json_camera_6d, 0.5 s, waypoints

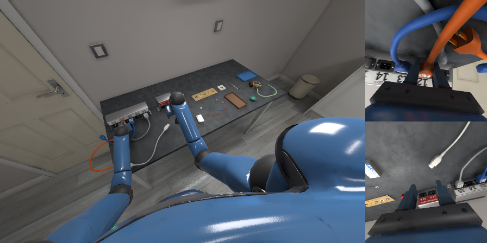R -65 -43 801, -17 29 94, -92 29 -26, 49. L -420 41 888, -35 -10 93, -88 39 -28, 33. Camera 779, 0 -60 -80
{"right": {"position": [-0.065, -0.043, 0.801], "rotation": [0.347, 0.913, -0.216, -0.922, 0.290, -0.256], "gripper": 0.049}, "left": {"position": [-0.420, 0.041, 0.888], "rotation": [0.332, 0.916, 0.223, -0.877, 0.388, -0.285], "gripper": 0.033}}

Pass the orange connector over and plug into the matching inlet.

{"right": {"position": [-0.067, -0.044, 0.804], "rotation": [0.347, 0.912, -0.218, -0.922, 0.290, -0.255], "gripper": 0.049}, "left": {"position": [-0.416, 0.046, 0.883], "rotation": [0.343, 0.922, 0.182, -0.878, 0.383, -0.288], "gripper": 0.000}}
